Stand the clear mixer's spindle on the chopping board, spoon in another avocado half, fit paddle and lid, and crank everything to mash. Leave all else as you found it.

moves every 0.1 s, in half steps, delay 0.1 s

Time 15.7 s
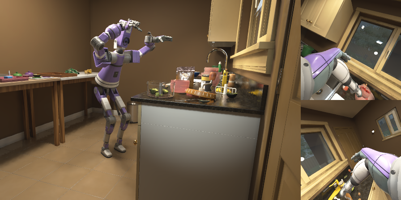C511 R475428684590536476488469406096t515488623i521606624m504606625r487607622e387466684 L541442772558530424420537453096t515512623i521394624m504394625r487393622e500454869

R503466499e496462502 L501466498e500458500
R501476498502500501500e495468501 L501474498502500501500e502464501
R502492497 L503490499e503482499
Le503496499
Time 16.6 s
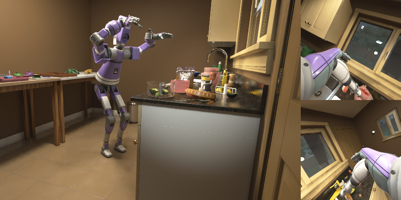C511 R476422684590537476488470406096t515488623i521606624m504606625r487607622e387458685 L541436771558531425419537454096t515512623i521394624m504394625r487393622e500444869

R504502505504496498500
R512504512507490495500
R517506519514484492500e494502499 L500498500
R522508529519478491500e491500499
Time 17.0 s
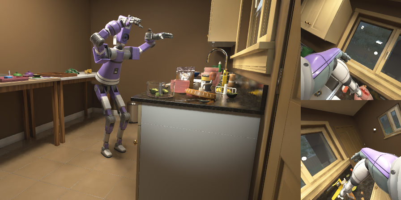C511 R478423686592536482492473404096t515488623i521606624m504606625r487607622e387459685 L541436771558531425419537454096t515512623i521394624m504394625r487393622e500444869

R524510537526474487500e491500499
R527512548532470484500e490506497
R528512558543464481500e489508496
R526512566553460480500e488506497
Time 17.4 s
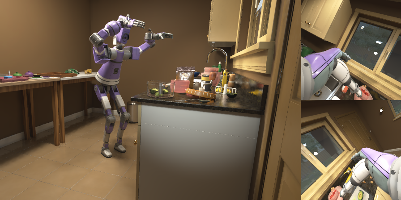C511 R483425696596527507509494401096t515488623i521606624m504606625r487607622e385459684 L541435771558531424419537454096t515512623i521394624m504394625r487393622e500444869

R519506574562458481500e486508496
R511500580572454480500e484512495
R503492585586452480500e481510496
R493482584595452484500e480512495
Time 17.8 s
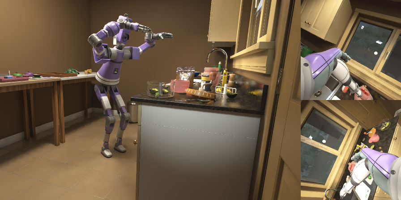C511 R487424713590500544541535416096t515488623i521606624m504606625r487607622e383461684 L541435771558531424419537454096t515512623i521394624m504394625r487393622e500444869

R484470579605452487500e481512496
R474458568614452490500e481514496
R466446554626450495500e479512497
R458434533634448500500e474512497
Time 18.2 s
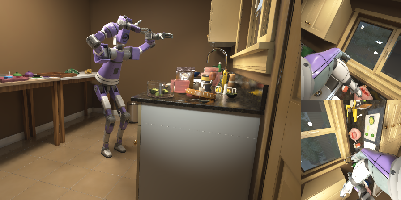C511 R484418727573459554563571469096t515488623i521606624m504606625r487607622e379463683 L541436771558531424419537454096t515512623i521394624m504394625r487393622e500445869

R456428509640448503500e479514497
R455426483645448506500e479516497
R458430457650446509500e479518497
R462438429653444508500e480518498
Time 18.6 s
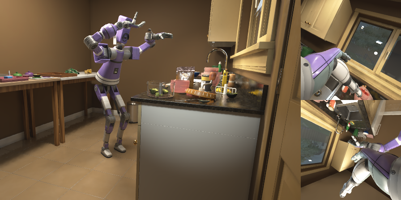C511 R473400727561421507552546572096t515488623i521606624m504606625r487607622e374465682 L541436771558531424419537454096t515512623i521394624m504394625r487393622e500444869

R471454411648448505500e483518497
R480474396644452503500e485516498
R487498384644456503500e485518498
R493524380639462500500e485518498
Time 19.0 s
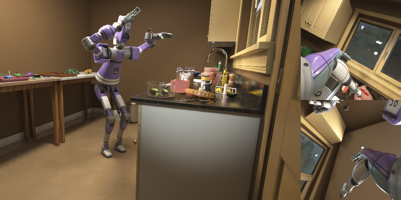C511 R468393706572446455520454587096t515488623i521606624m504606625r487607622e370467682 L541436771558531425419537454096t515512623i521394624m504394625r487393622e500444869

R496544380635468498500e486510501
R497570382634476497500e483510502
R498590392629484497500e483508502
R496604407622492497500e486510501
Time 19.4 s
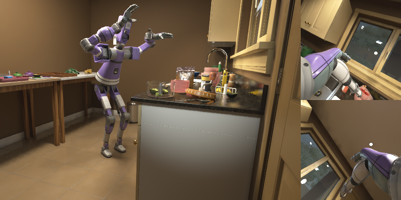C511 R468406682583498445506401514096t515488623i521606624m504606625r487607622e366470682 L541436771558531425419537454096t515512623i521394624m504394625r487393622e500444869

R493614422618500497500e488510500
R488622437607506500500e486510501
R481620454597512504500e487504502
R474620469590516504500e487506502
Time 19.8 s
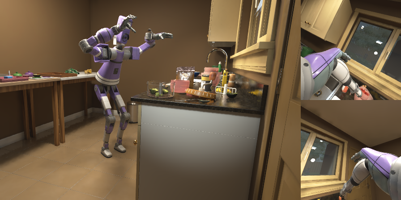C511 R466431667584537460504422437096t515488623i521606624m504606625r487607622e363473682 L541436771558531424419537454096t515512623i521394624m504394625r487393622e500445869

R471610483578520506500e490504501
R468602491569520508500e492504502
R467588497561520510500e493504500
R468578502551520511500e497502501
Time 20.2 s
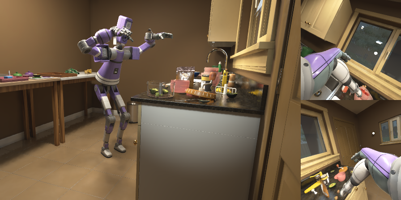C511 R459454664578558475495467406096t515488623i521606624m504606625r487607622e361474683 L541436771558531424419537454096t515512623i521394624m504394625r487393622e500444869

R468564507542518511500e495500501
R474552508532514509500e495500501
R479538508525512508500
R484528507518508506500
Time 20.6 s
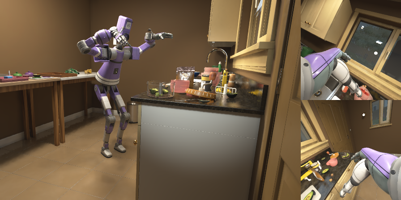C511 R453468666571568484484494401096t515488623i521606624m504606625r487607622e359475683 L541435771558531424419537454096t515512623i521394624m504394625r487393622e500444869

R492514502510504503500
R497506501
hold
hold
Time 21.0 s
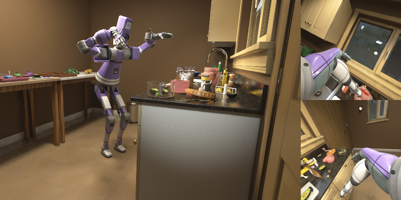C511 R451470667570570487481500402096t515488623i521606624m504606625r487607622e359475683 L541436771558531424419537454096t515512623i521394624m504394625r487393622e500444869

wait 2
L501498505
L506496513500498500500
L512494523497496501500e496512514
L519494532497494501500e493516519
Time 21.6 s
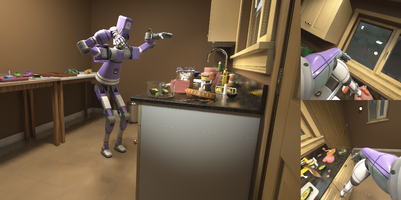C511 R451470667570571487482500402096t515488623i521606624m504606625r487607622e359475683 L542435772558531425420537453096t515512623i521394624m504394625r487393622e500445870

L521492540496494500500e495524525
L524494546495492501500e496530527
L526494550494492503500e496534527
L527498553495494504500e498544527
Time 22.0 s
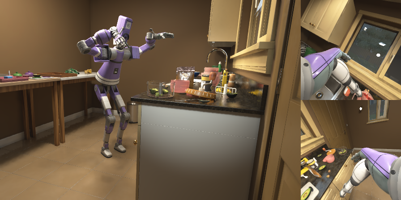C511 R451470667570570487482500402096t515488623i521606624m504606625r487607622e359475683 L546434780561529426422535449096t515512623i521394624m504394625r487393622e499450874

L527500553495494504500e499546525
L527504548495496504500e503550523
L525506540493498505500e507552516
L524508530493502505500e511554509
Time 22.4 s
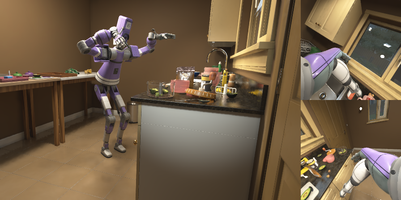C511 R451470667570570487482500402096t515488623i521606624m504606625r487607622e359475683 L552434791563528427422531445096t515512623i521394624m504394625r487393622e499460880

L521512519495504504500e515554502
L518510506496508502500e520552493
L511508493499512502500e528552484
L506504478500514500500e531546474
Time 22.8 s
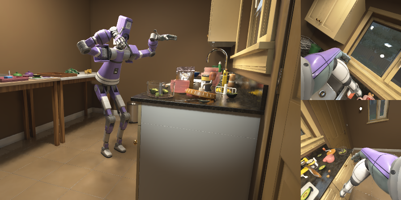C511 R451470667570570487482500402096t515488623i521606624m504606625r487607622e359475683 L556435795560527425420526446096t515512623i521394624m504394625r487393622e502472880

L502506462502518501500e534542462
L495520437506524506500
L482546404512534516500e551534432
L466572371521544524500e540504440
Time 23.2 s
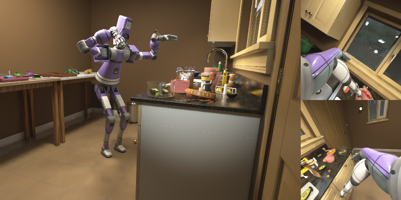C511 R451470667570570487482500402096t515488623i521606624m504606625r487607622e359474683 L556437788548529418413525458096t515512623i521394624m504394625r487393622e511482871

L446578367527548525500e535490437
L426578369530550524500e537496424
L414572378532548521500e534490422
L413564396531544514500e525482429
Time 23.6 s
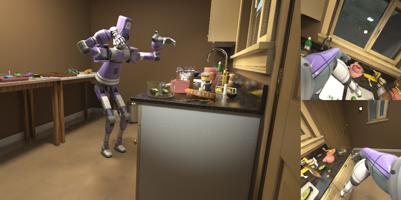C511 R451470667570571487482500402096t515488623i521606624m504606625r487607622e359475683 L544453760514550414401514492096t515512623i521394624m504394625r487393622e519483857

L416552418529540510500e518480441
L423542437526534506500e513478445
L435534453523528504500e509480452
L447528464520522502500e506480462
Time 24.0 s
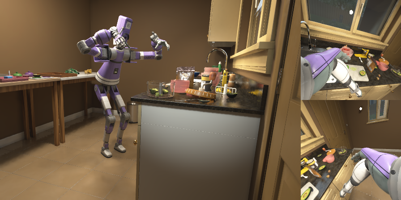C511 R451470667570570487482500402096t515488623i521606624m504606625r487607622e359475683 L528464744488565425402505520096t515512623i521394624m504394625r487393622e524479843

L463518476513516501500e503486474
L476512486509510501500e503494483
L490506494e501498494
Le500498500
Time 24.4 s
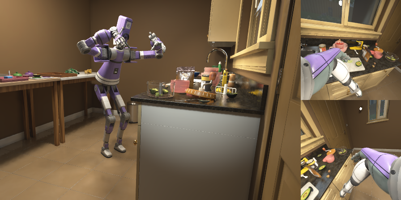C511 R451470667570571487482500402096t515488623i521606624m504606625r487607622e359475683 L517470737477574437406500535096t515512623i521394624m504394625r487393622e525476837

hold
hold
L500500500
B501498501
B503496502
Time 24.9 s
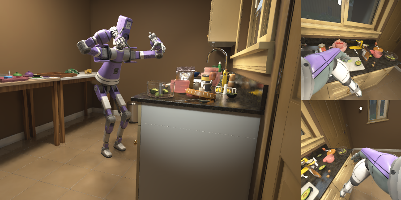C511 R451470667570571487482500402096t515488623i521606624m504606625r487607622e359475683 L516470737476574437406500535096t515512623i521394624m504394625r487393622e525476837

B505494503
B507491504
B508488505
B510486506
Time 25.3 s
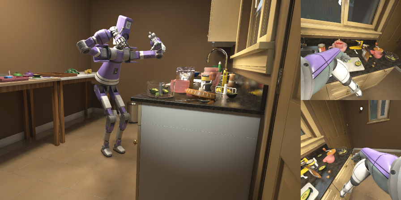C511 R452470664570571487483500402096t515488623i521606624m504606625r487607622e359475680 L517470735477574437406500534096t515512623i521394624m504394625r487393622e524476835

B512484507
L500500500 B514482508
B515480509
B517477510
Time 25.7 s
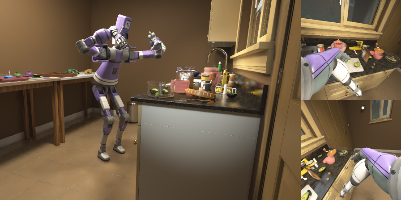C511 R454470656570571489485500401096t515488623i521606624m504606625r487607622e361475671 L517470728478574437405500532096t515512623i521394624m504394625r487393622e522476829

B518475511
B520473512
B522472513
B523469513
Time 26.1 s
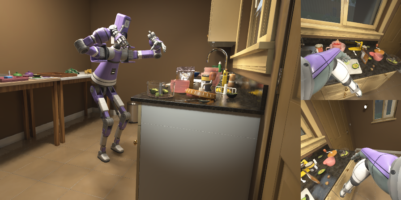C511 R456470645570571491488500401096t515488623i521606624m504606625r487607622e363475657 L517470719480574436404500529096t515512623i521394624m504394625r487393622e519476821

B525467514
B525466515
B526465516
B527464516
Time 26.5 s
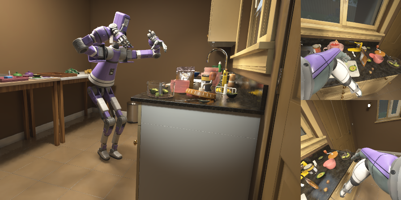C511 R461470630571571494492500400096t515488623i521606624m504606625r487607622e367475639 L518470707483574435403500525096t515512623i521394624m504394625r487393622e516476809

B528464516
B529462517
B530461518
B531459518
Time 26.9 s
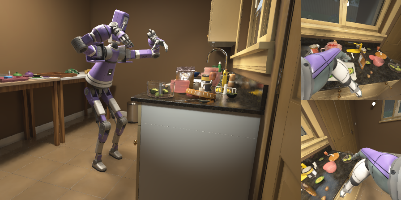C511 R466470615571571498497500400096t515488623i521606624m504606625r487607622e372475619 L520470694486574434402500520096t515512623i521394624m504394625r487393622e513476796

B531459518
B532458519
B532458519
B532458518
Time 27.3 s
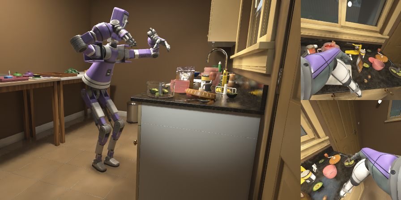C511 R473470597571571501502500400096t515488623i521606624m504606625r487607622e379475597 L523470679490574434401500515096t515512623i521394624m504394625r487393622e510476780

B531459518
B531459519
B531459519
B531459518
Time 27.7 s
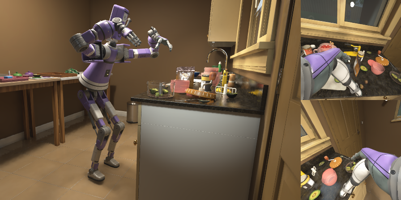C511 R482470580571571505508500400096t515488623i521606624m504606625r487607622e387475574 L526470664494574433400500510096t515512623i521394624m504394625r487393622e508476765

B530460517
B530461518
B529462517
B529462517
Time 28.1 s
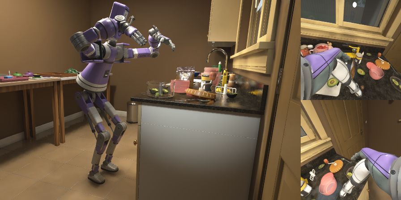C511 R490470563570571509513500401096t515488623i521606624m504606625r487607622e396475553 L530470650497574433400500505096t515512623i521394624m504394625r487393622e507476750

B527464516
B527465516
B525466515
B524468514
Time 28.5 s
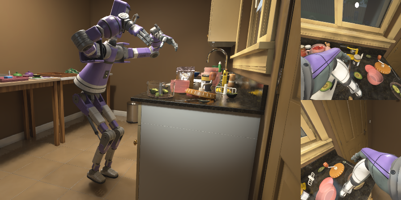C511 R499470549570571512517500402096t515488623i521606624m504606625r487607622e406475534 L535470638500574433400500500096t515512623i521394624m504394625r487393622e507476736

B523470513
R499498502 B522471513
B520473512
B519475511
